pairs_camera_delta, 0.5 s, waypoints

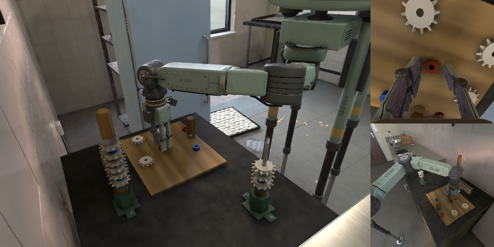R -84 63 851, 5 86 51, -73 -32 60, 41. Base. Camera 525, -5 -86 -51

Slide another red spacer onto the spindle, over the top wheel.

position x=+0 y=+8 z=+5 rotation rx=+0.0 ry=-0.1 rz=+0.1 grip=-22 | base forward=+0 left=+0 turn_left=+0.0
